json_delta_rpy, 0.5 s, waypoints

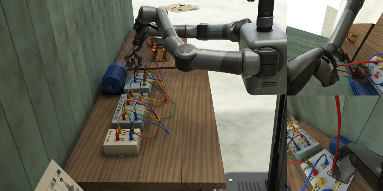R 670 -273 113, -26 39 -88, 91 41 -9, 0, tips 15 34 108, 25 56 110, 6 45 64, -14 43 57. L 638 -256 307, 54 -18 -82, 7 98 -17, 0, tips 18 -37 108, 24 -53 110, 6 -45 64, -14 -43 57. Base. Camera 361 1353 814, 15 -87 -47, -99 -12 -10

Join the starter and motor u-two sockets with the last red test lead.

{"right": {"position": {"x": 5.3, "y": 1.1, "z": -20.3}, "rotation": {"roll": -0.5, "pitch": -0.4, "yaw": 0.0}, "thumb": {"thumb_x": 8.0, "thumb_y": 24.0, "thumb_z": -15.0}, "index": {"index_x": -2.0, "index_y": -23.0, "index_z": -19.0}, "middle": {"middle_x": 0.0, "middle_y": 0.0, "middle_z": 0.6}, "ring": {"ring_x": 0.1, "ring_y": 0.0, "ring_z": -0.1}}, "left": {"position": {"x": 4.7, "y": 3.2, "z": -21.9}, "rotation": {"roll": 0.0, "pitch": -0.1, "yaw": 0.0}, "thumb": {"thumb_x": 0.1, "thumb_y": -6.8, "thumb_z": -3.5}, "index": {"index_x": -1.0, "index_y": 6.4, "index_z": -3.5}, "middle": {"middle_x": 0.0, "middle_y": 0.0, "middle_z": 0.1}, "ring": {"ring_x": 0.0, "ring_y": 0.0, "ring_z": 0.1}}}
